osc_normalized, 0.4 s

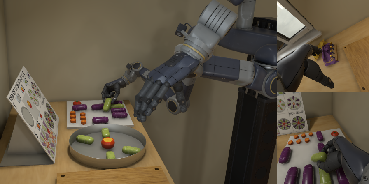R 370 -533 61, 41 53 -74, 79 -61 0, 15, tips 15 25 124, 16 67 125, 6 44 72, -10 40 63, -21 40 57. L 580 379 387, 0 0 -100, -100 0 0, 96, tips 15 12 123, 21 -106 124, 4 -106 125, -13 -107 122, -28 -104 102. Base. Camera 945 1009 675, -41 -85 -32, -91 42 5

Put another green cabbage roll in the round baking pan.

[0.026, 0.022, 0.126, -0.277, 0.214, -0.003, 0.99, -0.005, 0.007, -0.003, 0.000, 0.000, 0.000, 0.001, 0.000, -0.025, 0.001, -0.002, -0.023, -0.001, -0.001, -0.017, 0.000, 0.000, 0.000, 0.000, 0.000, 0.000, -1.00, 0.000, 0.000, 0.000, 0.000, 0.000, 0.000, 0.000, 0.000, 0.000, 0.000, 0.000, 0.000, 0.000, 0.000, 0.000, 0.000, 0.000, 0.000]
